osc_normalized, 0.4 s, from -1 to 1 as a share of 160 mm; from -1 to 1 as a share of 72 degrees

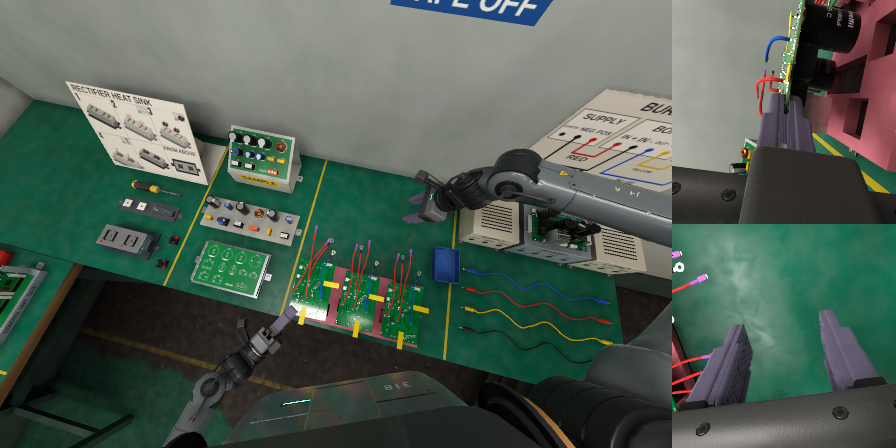R 431 -269 183, 18 33 -93, 87 -49 0, 56. L 191 129 98, 62 -78 2, 0 -2 -100, 2. Base. Camera 211 -7 817, 31 -4 -95, -14 -99 0

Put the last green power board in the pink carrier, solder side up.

[0.000, 0.000, 0.000, 0.000, 0.000, 0.000, -0.18, -0.005, 0.002, -0.072, 0.005, -0.006, 0.001, 1.00, 0.000, 0.000, 0.000]
